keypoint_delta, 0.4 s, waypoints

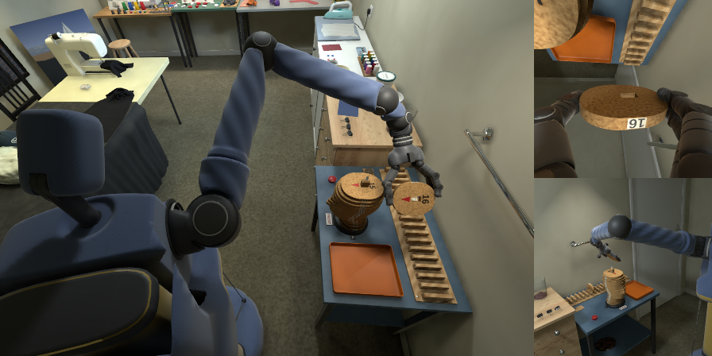R 464 723 498, 19 71 -68, 98 -17 9, 124, tips 0 -75 178, 15 66 179, -15 76 178. Base. Camera 1060, -4 77 64, 100 5 0

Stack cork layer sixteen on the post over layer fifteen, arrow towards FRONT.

R441520587506397436479426447t500516502i500495500m500481502 B500500500
